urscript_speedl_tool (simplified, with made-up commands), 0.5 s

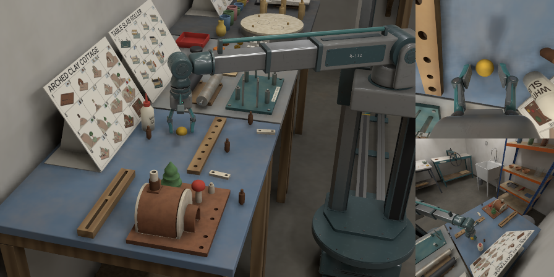R -90 924 1621, 0 100 0, -100 0 -8, 56. Base. Camera 942, 0 51 86, 100 0 0

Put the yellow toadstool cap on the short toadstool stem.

speedl(in_tool([0.000, 0.000, 0.000, 0.00, 0.00, 0.00]), a=5)
rq_move(211)
set_base([0.000, 0.000, 0.000])
